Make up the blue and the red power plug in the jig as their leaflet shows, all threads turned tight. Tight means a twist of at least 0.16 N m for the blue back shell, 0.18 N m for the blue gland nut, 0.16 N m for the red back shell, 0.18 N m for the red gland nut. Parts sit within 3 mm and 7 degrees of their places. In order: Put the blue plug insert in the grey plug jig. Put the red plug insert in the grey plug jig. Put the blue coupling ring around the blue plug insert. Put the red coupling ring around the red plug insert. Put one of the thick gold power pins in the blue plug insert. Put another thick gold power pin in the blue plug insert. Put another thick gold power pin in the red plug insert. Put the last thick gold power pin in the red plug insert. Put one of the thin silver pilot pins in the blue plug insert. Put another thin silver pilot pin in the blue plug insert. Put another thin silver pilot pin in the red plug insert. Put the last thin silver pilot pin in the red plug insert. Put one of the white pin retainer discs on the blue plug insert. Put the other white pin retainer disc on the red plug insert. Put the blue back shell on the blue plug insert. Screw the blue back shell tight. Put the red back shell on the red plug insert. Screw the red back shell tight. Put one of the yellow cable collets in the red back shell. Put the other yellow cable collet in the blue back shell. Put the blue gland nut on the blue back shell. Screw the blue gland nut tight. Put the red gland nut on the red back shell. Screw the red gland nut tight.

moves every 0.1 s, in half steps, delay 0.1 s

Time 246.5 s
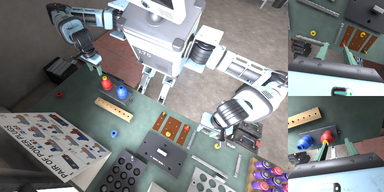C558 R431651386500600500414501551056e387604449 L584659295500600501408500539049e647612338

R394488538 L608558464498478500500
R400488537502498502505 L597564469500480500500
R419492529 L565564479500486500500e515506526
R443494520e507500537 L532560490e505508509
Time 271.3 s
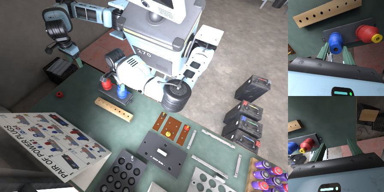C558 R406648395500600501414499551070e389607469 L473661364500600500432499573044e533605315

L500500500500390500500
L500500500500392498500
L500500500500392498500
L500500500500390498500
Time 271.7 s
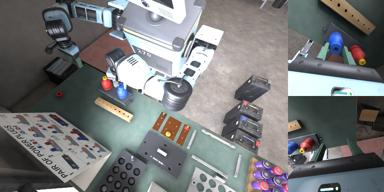C558 R407648395500600501414499551070e389606469 L473661363500600500400500500044e533603316

L502500500500390500500
L500500498500390500500
L500500500500390498500e500484502
L500500500500390498500
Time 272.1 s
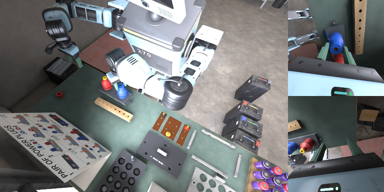C558 R407648395500600501414499551070e389607469 L473661363500600500432500427044e533601316

L500500500498390498500
L500498500498392498500
L500500500500392500500
L500500500500390500500
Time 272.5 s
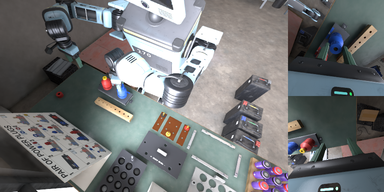C558 R406648395500600501414499551070e389607469 L473661363500600500507500400044e533598316

L500500500500390498500
L500500500500390498500e501478504
L500500500500390500500
L500500500500390500500
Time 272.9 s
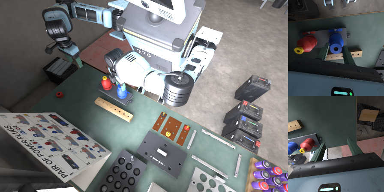C558 R406648395500600501414499551070e389607469 L473661363500600500578500438044e533594317

L500502500500392498500
L500500500500392498500
L500498500500390498500
L502500500500398498500
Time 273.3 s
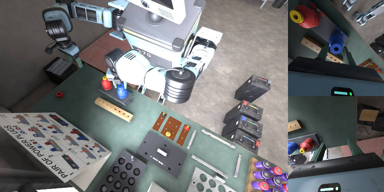C558 R406648395500600501414499551070e389607469 L473661364500600501597500525044e533591318

L500500500500436500500
L500500500500476500500
hold
L500500500500500500487
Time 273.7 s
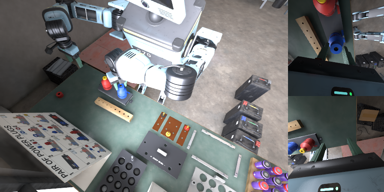C558 R406648395500600501414499551070e389607469 L473661364500600501586500552044e534589318

hold
hold
hold
L500500500500508500500
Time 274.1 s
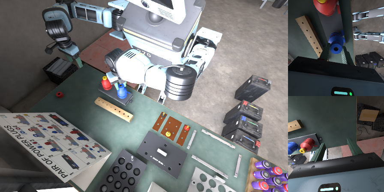C558 R407648395500600501414499551070e389607469 L473661364500600501586500552036e534589318

L500500500500546500500
L500500500500588500500
L500500500500606500500
L500500500500610502500e501512496
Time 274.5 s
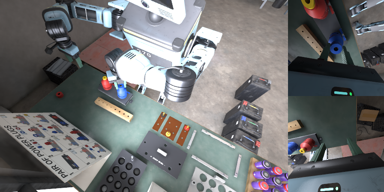C558 R406648395500600501414499551070e389607469 L473661364500600500599500510036e533593318

L500500500500610502500
L500500500500610502500
L500500500500610502500
L500500500500610502500
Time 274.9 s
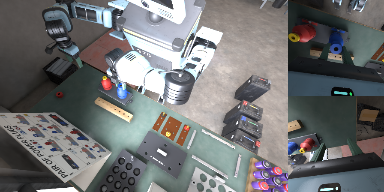C558 R406648395500600501414499551070e389607469 L473661363500600500575500434036e533596317

L500500500502610502500
L498500500502610500500
L498500500500610500500e500508498
L500500502502612502500
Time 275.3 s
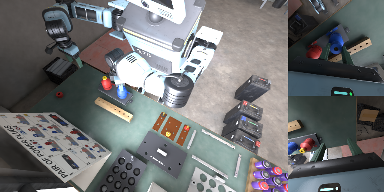C558 R407648395500600501414499551070e389607469 L473661363501600500502500400036e533599316

L500500502502612502500
L500500500502610502500
L500500500502610502500
L500500500500610502500e500508498
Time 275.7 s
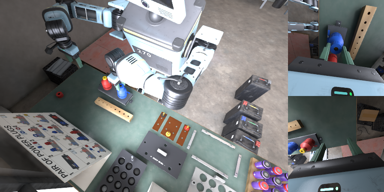C558 R406648395500600501414499551070e389607469 L473661363500600500428500431036e533602315

L500500502500610500500
L500500500500610500500
L500500500500610502500e502506498
L500500500502610502500
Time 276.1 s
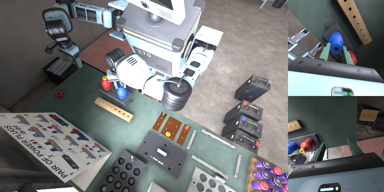C558 R406648395500600501414499551070e389607469 L473662363499600500401499517036e533604315

L500500500500610500500
L500500500500610500500
L500500500500610502500e500504500
L500500500500610502500
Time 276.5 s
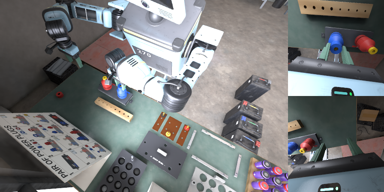C558 R406648395500600501414499551070e389607469 L473662363500600500437500578036e533606315

L500500500500610502500
L500500500500610502500
L500500500500610502500
L498500502500602500500
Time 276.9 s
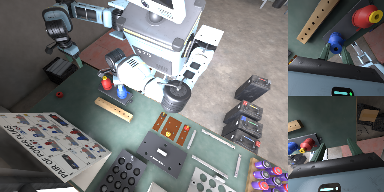C558 R406648395500600501414499551070e389607469 L473662363500600500514500599036e533608315

L498500502500564500500
L500500502502524500500
L500500500
hold
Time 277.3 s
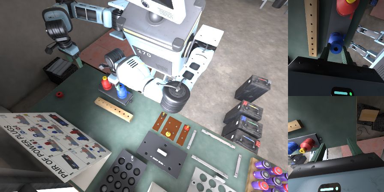C558 R406648395500600501414499551070e389607469 L473662363500600500551500586036e533608315

L500500502500500500510
L500500502500500500508
hold
hold
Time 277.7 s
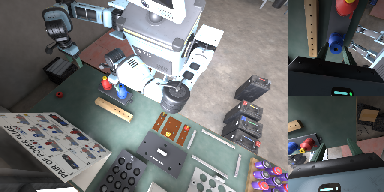C558 R406648395500600501414499551070e389607469 L473662364500600500551500586044e533608315

L500500498500492500500e502492498
L500500500500454500500
L500500500500414500500
L500498500500394500500
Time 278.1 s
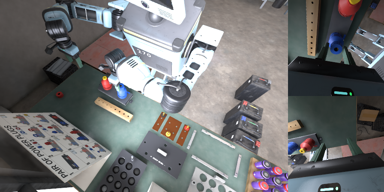C558 R406648395500600501414499551070e389607469 L473662364500600501530500595044e533607315

L500500500500390498500
L500500500500390498500
L500500500500390498500
L500500500500392500500
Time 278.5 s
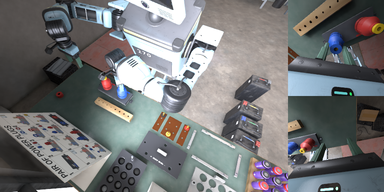C558 R406648395500600501414499551070e389607469 L473662364500600500450499587044e533606315

L500500498500392500500e502488500
L500500498500390498500
L500500500500390498500
L500500502500390498500
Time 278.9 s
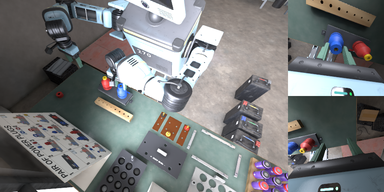C558 R407648395500600501414499551070e389607469 L473662363500600500403499523044e533604315

L500500500500390498500
L500500500500390500500
L500500500500390500500e502482502
L500500500500390498500
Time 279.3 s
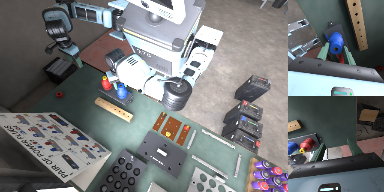C558 R406648395500600501414499551070e389607469 L473662364499600500417500444044e533602315

L500500500500392498500
L502502500500392498500
L500500500500390498500
L500500500500390498500
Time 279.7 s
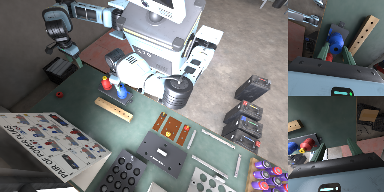C558 R406648395500600501414499551070e389607469 L473662364500600500484500401044e533600316

L500500500498390498500
L500498500498390498500
L500500500500390500500e501478504
L500500500500392500500
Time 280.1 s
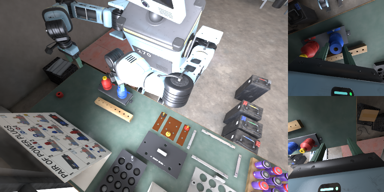C558 R406648395500600501414499551070e389606469 L473662364500600500562500422044e533596317

L500500498500392498500
L500500500500390498500
L500500500500390498500
L500500500500390498500
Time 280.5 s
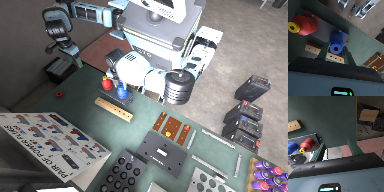C558 R406648395500600501414499551070e389606469 L473662363500600500600500492044e533593317

L500500500500398498500
L500500500500436500500
L500500500500478500500
hold
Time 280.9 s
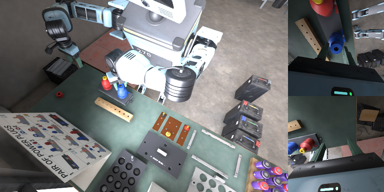C558 R406648395500600501414499551070e389606469 L473662364500600501587500549044e534591318

L500500500500500500487
hold
hold
hold
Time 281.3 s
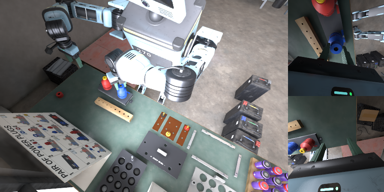C558 R407648395500600501414499551070e389606469 L473662363500600501587500549036e534591318

L500500500500508500500
L500500500500546500500
L500500500500586500500
L500500500500606500500
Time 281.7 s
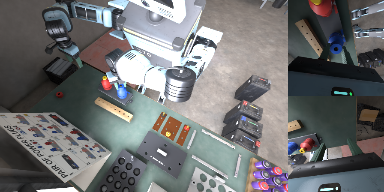C558 R406648395500600501414499551070e389606469 L473662363500600501596500528036e533593318

L500500500500610502500e501512496
L500500500500610502500
L500500500500610502500
L500500500500610502500
